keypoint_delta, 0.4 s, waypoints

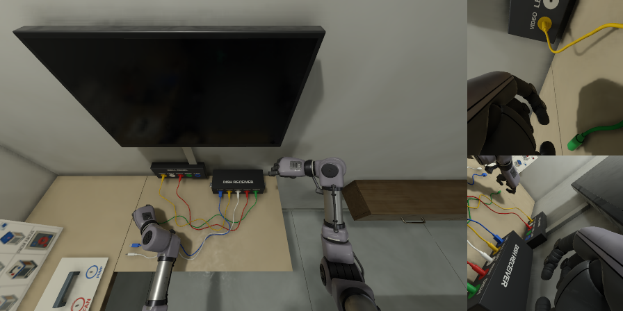R 188 612 326, -27 91 31, -95 -30 8, 10, tips 16 29 108, 22 64 109, 5 43 74, -11 40 66, -27 38 60. L -419 759 176, -67 75 -1, 23 19 -95, 10, tips 16 -29 108, 22 -64 110, 5 -44 74, -11 -40 66, -27 -38 59. Base. Head 0 55. Camera 809, 0 82 57, 100 0 0

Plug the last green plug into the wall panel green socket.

R500500500504502499495499499t500500500i500500500m500500500r500500500l500500499 L498549501500500504502501496t500500500i500500500m500500499r500500500l500500500 B500500500
